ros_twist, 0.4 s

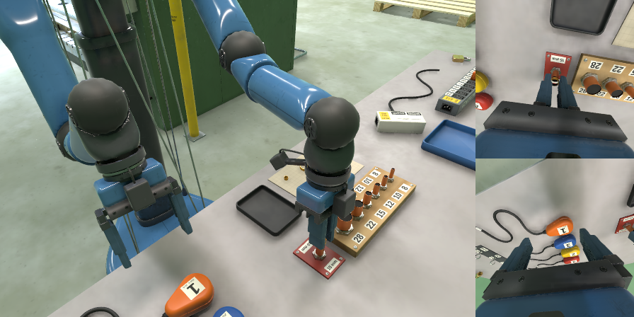R 619 -176 119, 35 3 -94, 0 100 3, 94. L 735 80 59, 11 -4 -99, -14 99 -6, 16. Camera 982 -243 546, -66 42 -62, 56 83 -4

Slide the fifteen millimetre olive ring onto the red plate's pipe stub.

right_twist: {linear: {x: 0.000, y: 0.000, z: 0.000}, angular: {x: 0.00, y: 0.00, z: 0.00}}
right_gripper: {position: 0.094}
left_twist: {linear: {x: -0.001, y: 0.000, z: -0.017}, angular: {x: 0.00, y: 0.00, z: 0.00}}
left_gripper: {position: 0.007}
